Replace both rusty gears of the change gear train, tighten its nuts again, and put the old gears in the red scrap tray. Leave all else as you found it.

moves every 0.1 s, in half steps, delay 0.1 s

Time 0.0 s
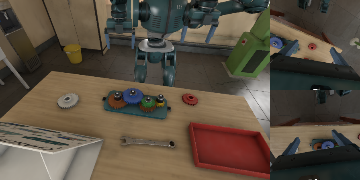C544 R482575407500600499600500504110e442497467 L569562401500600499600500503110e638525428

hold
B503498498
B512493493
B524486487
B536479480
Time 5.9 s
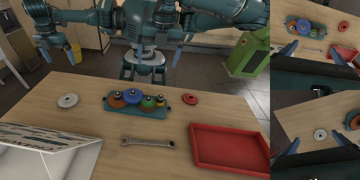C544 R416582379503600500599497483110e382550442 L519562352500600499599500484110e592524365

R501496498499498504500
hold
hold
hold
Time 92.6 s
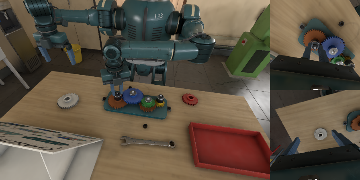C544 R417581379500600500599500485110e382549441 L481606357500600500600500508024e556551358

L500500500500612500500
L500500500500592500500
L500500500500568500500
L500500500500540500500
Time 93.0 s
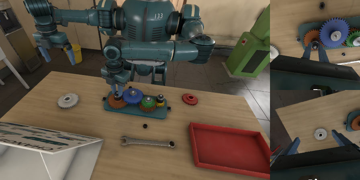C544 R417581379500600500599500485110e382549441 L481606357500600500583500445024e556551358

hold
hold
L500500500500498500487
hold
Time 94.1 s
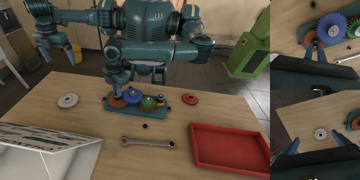C544 R417581378500600500599500485110e382549441 L481606357500600500572500431016e556551358

L500500500500408500500
L500500500500388500500
L500500500500384500500
L500500500500386500500
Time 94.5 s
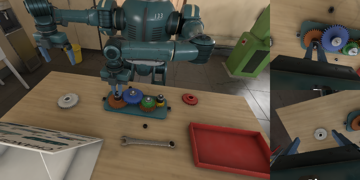C544 R417581378500600500599500485110e382549441 L481606357500600500599500488016e556551358

L500500500500388500500e497490500
L500500500500386500500
L500500500498386499500
L500500500498386499500
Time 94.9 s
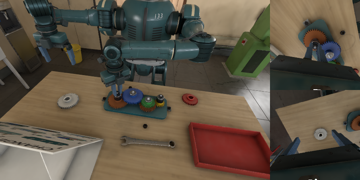C544 R417581379500600500599500485110e382549441 L481606357500600500569500572016e556549359

L500500500500384500500
L500500500500386500500
L500500500500386500500
L500500500500386500500
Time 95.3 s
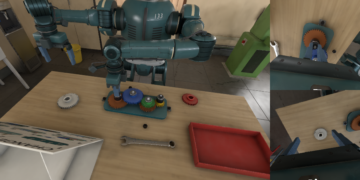C544 R417581378500600500599500485110e382549441 L481606357500600500503500600016e556549359

L500500500500386500500
L500500500500386500500
L500500500501386498500
L499500502501386498500
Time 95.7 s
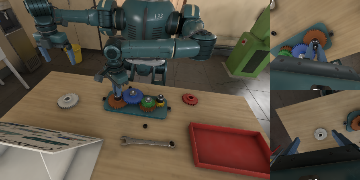C544 R417581378500600500599500485110e382549441 L481606357500600500428500569016e556548359

L499500502498386499500
L499500502498386499500
L499500502500386500500
L499500502500386500500
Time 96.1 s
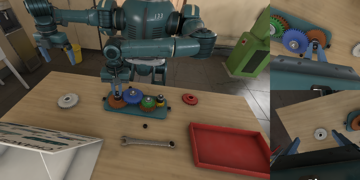C544 R417581378500600500599500485110e382549441 L481606357500600500400500493016e556546359

L499500502500384500500e496484502
L499500502500386500500
L499500502500390500500
L499500502500406500500
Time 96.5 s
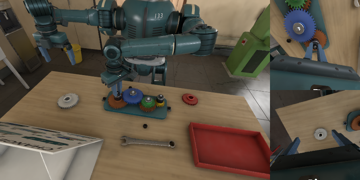C544 R417581378500600500599500485110e382549441 L481606357500600500438500422016e556544359

L499500502500428500515
L499500502500460500509
hold
hold
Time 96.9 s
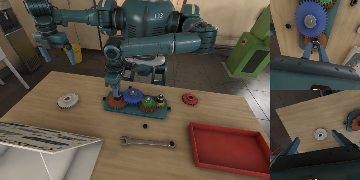C544 R417581379500600500599500485110e382549441 L481606357500600500477500403025e556542359

L500500497500508500500
L500500497500546500500
L500500500500588500500
L502500501500610500500
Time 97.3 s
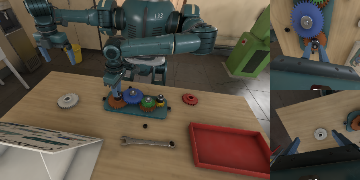C544 R417581379500600500599500485110e382549441 L481606357500600500456500410025e556543359

L500500500500616500500
L500500500500616500500
L500500500500614500500
L500500500500614500500
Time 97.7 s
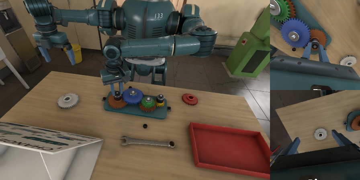C544 R417581378500600500599500485110e382549441 L481606357500600500401500483025e556545359

L500500500500614500500
L500500500500614500500
L500500500500614500500
L500500500502612501500
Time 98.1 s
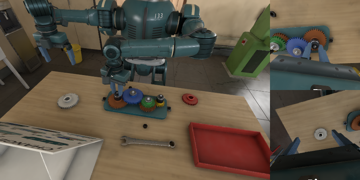C544 R417581378500600500599500485110e382549441 L481606357500600500415500553025e556546359

L500500500502614501500
L501500498500614500500
L501500498500616500500
L500500500500614500500
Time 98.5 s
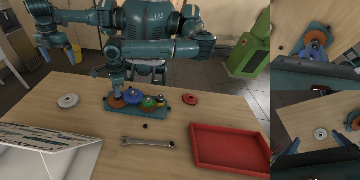C544 R417581378500600500599500485110e382549441 L481606357500600500481500598025e556548359

L500500500500616500500
L500500500500616500500
L499500502500614500500
L500500500502614501500
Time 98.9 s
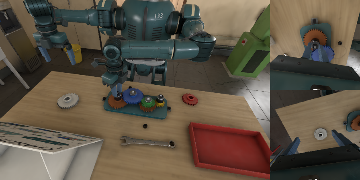C544 R417581378500600500599500485110e382549441 L481606357500600500561500579025e556549359

L500500500502614501500
L501500498500616500500
L500500500500614500500
L499500502500616500500
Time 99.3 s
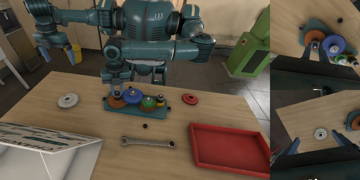C544 R417581378500600500599500485110e382549441 L481606357500600500600500497025e556550358

L500500500500610500500
L500500500500594500500
L500500500500570500500
L500500500500538500500
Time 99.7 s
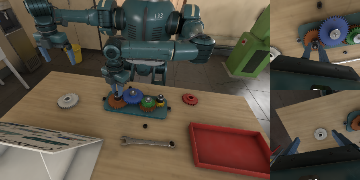C544 R417581378500600500599500485110e382549441 L481606357500600500580500439025e556551358

L500500500500514500500
hold
L500500500500500500486
hold
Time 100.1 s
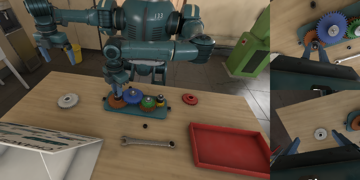C544 R417581378500600500599500485110e382549441 L481606357500600500572500431025e556551358

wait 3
L499500502500500500494
hold
hold
L500500500500452500500
L500500500500406500500
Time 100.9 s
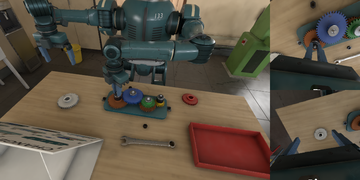C544 R417581378500600500599500485110e382549441 L481606357500600500574500433016e556551358

L499500502500388500500
L499500502500386500500
L499500502500386500500
L499500502500386500500
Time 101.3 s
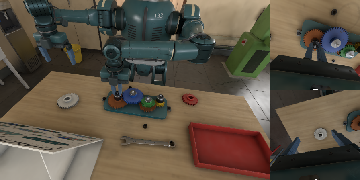C544 R417581378500600500599500485110e382549441 L481606357500600500600500509016e556550359

L499500502500388500500
L499500502500384500500
L499500502500386500500
L499500502500386500500
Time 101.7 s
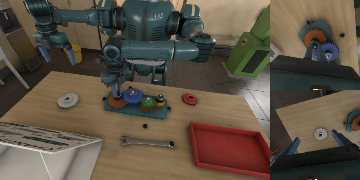C544 R417581378500600500599500485110e382549441 L481606357500600500560500580016e556550359

L499500502500386500500e502488501
L499500502500384500500
L499500502500386500500
L499500502500386500500
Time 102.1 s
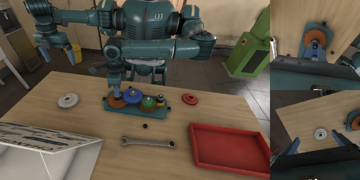C544 R417581379500600500599500485110e382549441 L481606357500600500493500600016e556548359

L499500502500386500500
L499500502501384498500
L500500500501384498500
L500500500498388499500
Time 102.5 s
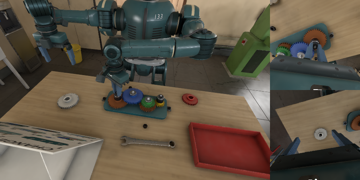C544 R417581378500600500599500485110e382549441 L481606357500600500421500561016e556547359

L500500500498388499500
L500500500500384500500
L500500500500384500500
L500500500501386498500
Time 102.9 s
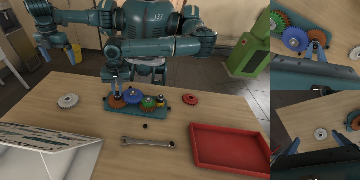C544 R417581378500600500599500485110e382549441 L481606357500600500402500482016e556545359

L500500500501384498500
L500500500498390499500
L500500500498408499500
L500500500501430498515
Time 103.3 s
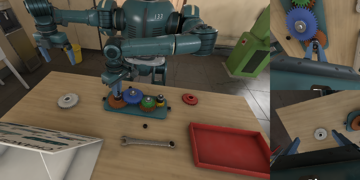C544 R417581378500600500599500485110e382549441 L481606357500600500454500411016e556543359

L500500500501462498509
L500500500500486500500
hold
L500500500500508500500
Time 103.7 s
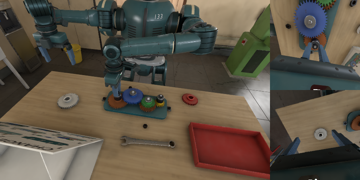C544 R417581379500600500599500485110e382549441 L481606357500600500477500403025e556542359

L500500500500548500500
L500500500500588500500
L500500500500610500500
L500500500500614500500
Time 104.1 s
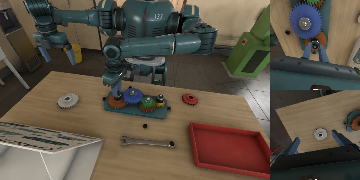C544 R417581378500600500599500485110e382549441 L481606357500600500447500415025e556543359

L500500500500614500500
L500500500500614500500
L500500500502616501500
L500500500502616501500
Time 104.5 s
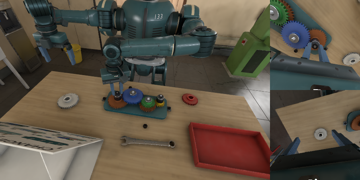C544 R417581378500600500599500485110e382549441 L481606357500600500400500493025e556546359

L500500500500614500500
L500500500500614500500
L500500500500614500500
L500502500500614500500
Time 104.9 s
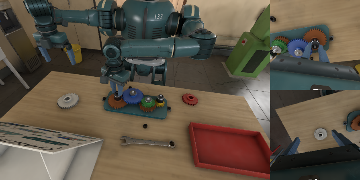C544 R417581379500600500599500485110e382549441 L481606357500600500428500569025e556548359

L500502500502614501500
L500500500502614501500
L501498498500614500500
L500500500500614500500
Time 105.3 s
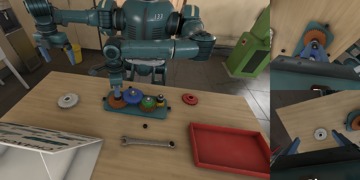C544 R417581378500600500599500485110e382549441 L481606357500600500503500600025e556549359

L499500502502614501500
L500500500502616501500
L501500498500614500500
L500500500500612500500
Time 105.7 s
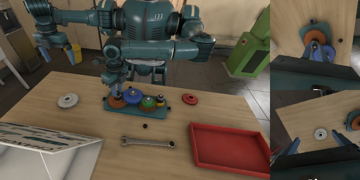C544 R417581378500600500599500485110e382549441 L481606357500600500577500564025e556550359

L499500502500612500500
L500500500500614500500
L500500500502616501500
L500500500502612501500
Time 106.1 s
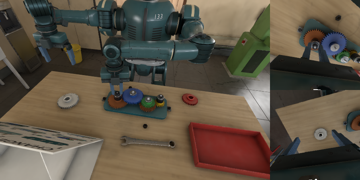C544 R417581378500600500599500485110e382549441 L481606357500600500600500498025e556551359

L500500500500592500500
L500500500500568500500
L500500500500538500500
L500502500500514500500
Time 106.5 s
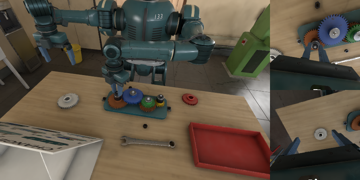C544 R417581379500600500599500485110e382549441 L481606357500600500574500433025e556551358

hold
L500500500500500500486
hold
hold
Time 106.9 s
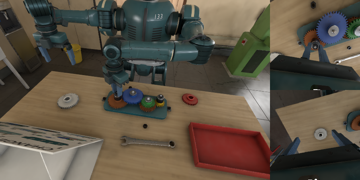C544 R417581378500600500599500485110e382549441 L481606357500600500572500431023e556551358

hold
hold
L500500500500500500494
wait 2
L499500502500454500500
L499500502500406500500
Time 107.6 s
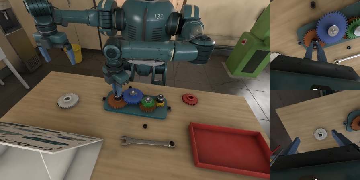C544 R417581378500600500599500485110e382549441 L481606357500600500574500433016e556551358

L499500502500386500500
L499500502500386500500e497490500
L500500500500386500500
L500500500500386500500
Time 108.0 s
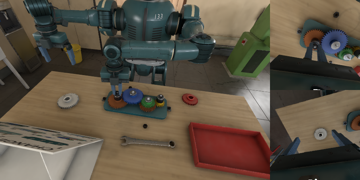C544 R417581378500600500599500485110e382549441 L481606357500600500598500519016e556550359

L500500500501386498500
L499500502501384498500
L499500502498386499500
L499500502498386499500
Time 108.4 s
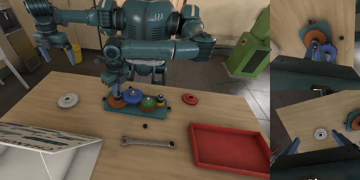C544 R417581378500600500599500485110e382549441 L481606357500600500552500585016e556549359

L500500500500386500500
L500500500500386500500
L499500502500386500500
L499500502500388500500
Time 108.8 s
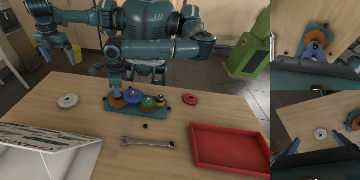C544 R417581378500600500599500485110e382549441 L481606357500600500482500598016e556548359

L499500502500386500500
L499500502500386500500
L499500502500386500500
L499500502500386500500
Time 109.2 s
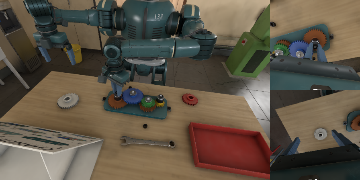C544 R417581378500600500599500485110e382549441 L481606357500600500415500553016e556547359

L499500502501384498500
L499498502501386498500
L499498502498396499500
L500496500498408499500
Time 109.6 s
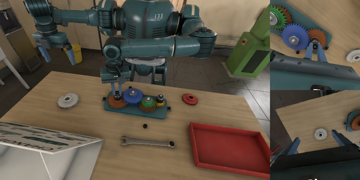C544 R417581378500600500599500485110e382549441 L481606357500600500404500473016e556546359

L500496500500444500500
hold
hold
hold
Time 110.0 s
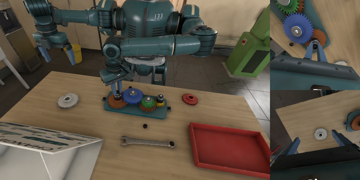C544 R417581378500600500599500485110e382549441 L481605357500600500418500443016e556545359

L500480500500506500500
L502464494500518500500
L510464478500540500500
L522480462500562500500
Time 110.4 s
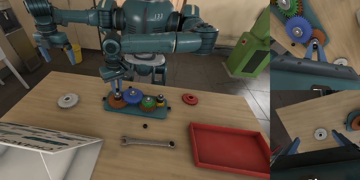C544 R417581379500600500599500485110e382549441 L481600356500600500413500451016e556543359

L531502449502582501500
L533522442500594500500
L534528441500602500500
L532528444500602500500
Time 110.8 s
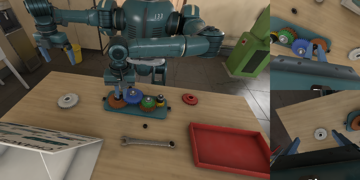C544 R417581378500600500599500485110e382549441 L487602345500600500400500510016e561545358

L531526446500602500500
L531528446499602502500
L532528444499604502500
L532530444500600500500
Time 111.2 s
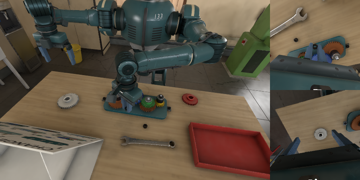C544 R417581378500600500599500485110e382549441 L495608332500600500441500581016e566551357

L528536449500592500500
L524546458500582500500
L514550476500558500500
L506550492500536500500
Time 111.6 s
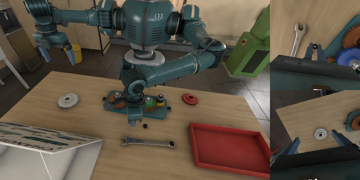C544 R417581378500600500599500485110e382549441 L500617323500600501494499600016e566556357

L500538500
L500526500
L500512500
L500506500500502500500
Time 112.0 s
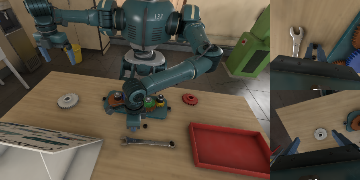C544 R417581379500600500599500485110e382549441 L500623323500600500501500600016e566559357

hold
L499504502500500500500
hold
hold
L500500500
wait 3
L500500500500500500515
